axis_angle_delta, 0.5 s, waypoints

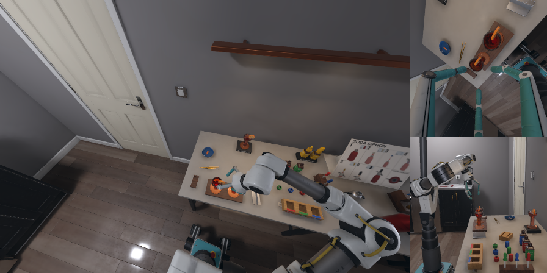R 408 1 262, 20 32 -92, -96 -13 -25, 69, tips 0 -41 200, 36 20 200, -35 21 199. Base. Camera 130 19 980, 58 21 -78, 34 -94 0

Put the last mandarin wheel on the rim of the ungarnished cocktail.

position: -0.2 0.0 0.2; rotation: -0.73 0.47 -0.50 0.1; gripper: 7.0; thumb: 0.0 0.0 0.0; index: 0.0 0.0 0.0; middle: -0.1 0.1 0.0
base: 0.0 0.0 0.0
